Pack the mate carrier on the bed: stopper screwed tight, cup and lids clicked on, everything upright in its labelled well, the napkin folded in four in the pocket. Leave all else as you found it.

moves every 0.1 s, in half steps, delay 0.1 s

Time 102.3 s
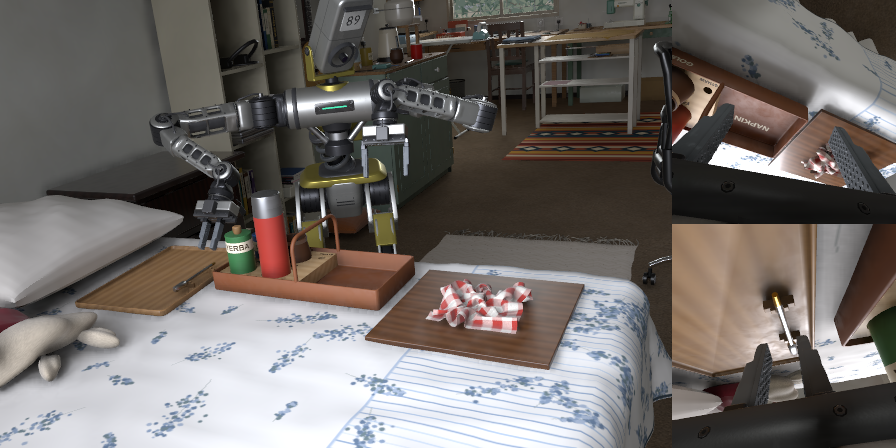C518 R403647672473575440591500460026e371575752 L526610675491594467597500474094e596584712

R486546467
R488536473
R492530479
R492524483
R495514491500502500500
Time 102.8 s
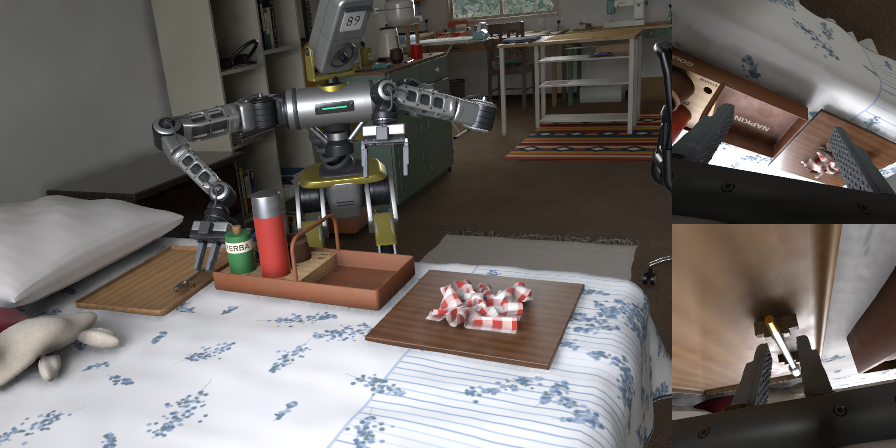C518 R399658664473575440591500459026e374577742 L526610675491594467597500474094e596584712

hold
hold
hold
R498500499
R498500499500500500474
R500500500
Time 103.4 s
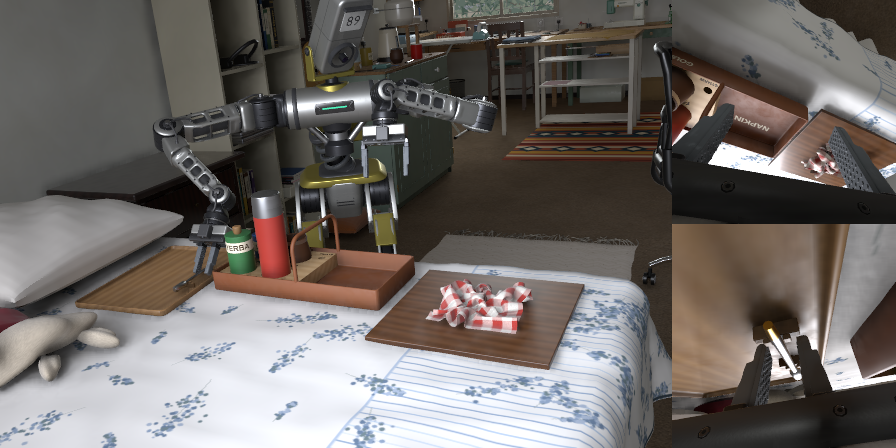C518 R399659663472575440591500458026e375578741 L526610675491594467597500474094e596584712

hold
hold
R500496500
R500472500500498500500
R500444500501496503500
R500422504504486511500
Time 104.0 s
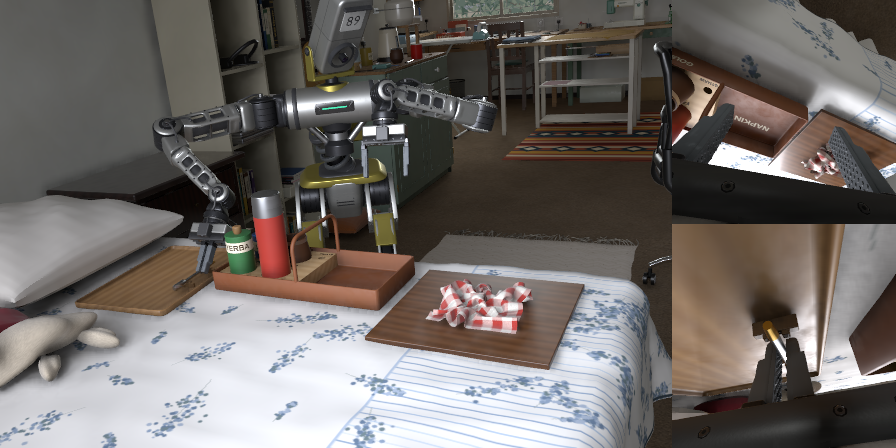C518 R399656663473575440591500459007e374577742 L526610675491594467597500474094e596584712

R503408508509472519500
R504398511511460529500
R507396510514450537500
R510402507514442541500e494480532
R514412502515438544500
